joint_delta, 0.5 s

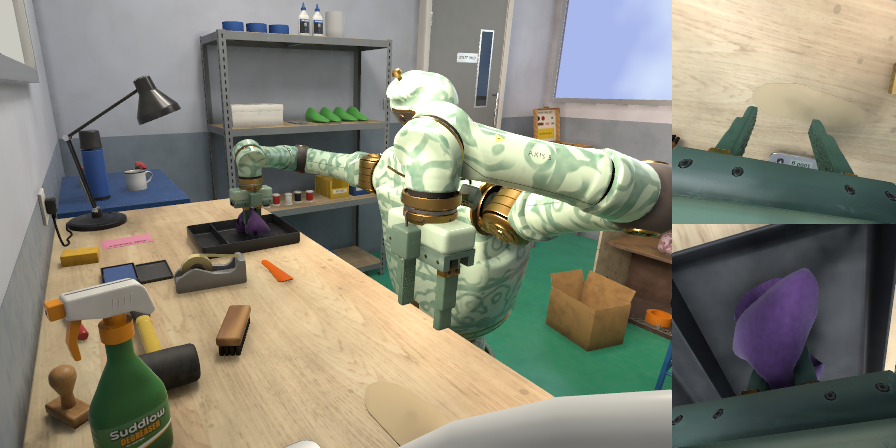R joints 107 76 -82 117 -127 122 89, 448 -369 929, 0 0 -100, -100 0 0, 18. L joints 153 66 -119 97 157 -129 74, 481 406 1049, 0 -1 -100, 2 100 -1, 62. Torso joints 204. Base. Camera 827 795 1319, -47 -83 -30, -87 49 0

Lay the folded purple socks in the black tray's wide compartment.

R486504500506502482511540 B500500500
